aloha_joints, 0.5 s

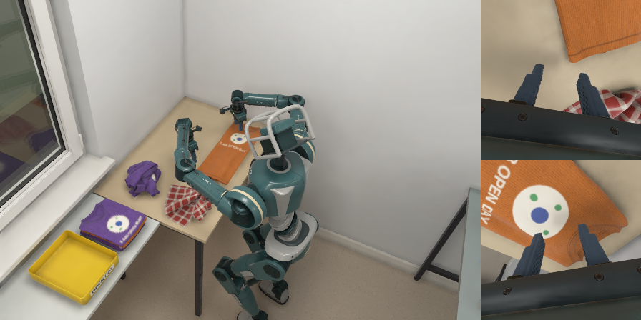R joints 98 61 -98 93 -92 95 -31, 477 -382 89, -3 -14 -99, 88 -46 4, 47. L joints 92 -1 -93 52 103 -94 -55, 519 -29 83, -18 -3 -98, -94 31 16, 47. Torso joints 303. Base. Camera -495 1189 1649, 37 -61 -70, -82 -57 7
[1.611, -0.015, -1.618, 0.903, 1.799, -1.643, -0.963, 0.43, 1.711, 1.065, -1.707, 1.615, -1.610, 1.651, -0.543, 0.43, 0.303, 0.000, 0.000, 0.000]

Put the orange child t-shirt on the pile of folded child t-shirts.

[1.635, -0.039, -1.653, 0.833, 1.820, -1.626, -1.252, 0.46, 1.725, 1.194, -1.687, 1.894, -1.594, 1.588, -0.069, 0.46, 0.300, 0.000, 0.000, 0.000]
